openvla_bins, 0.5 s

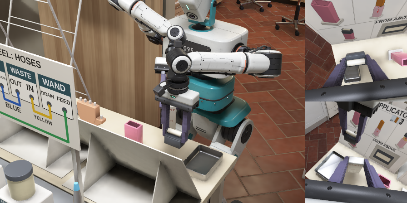R 59 13 1401, -11 96 -24, -99 -8 11, 46. L 72 107 1299, -1 86 50, -83 -28 47, 58. Camera 927, 1 -86 -50

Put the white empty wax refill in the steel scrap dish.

204 158 118 129 67 93 72 128 128 128 128 128 128 96
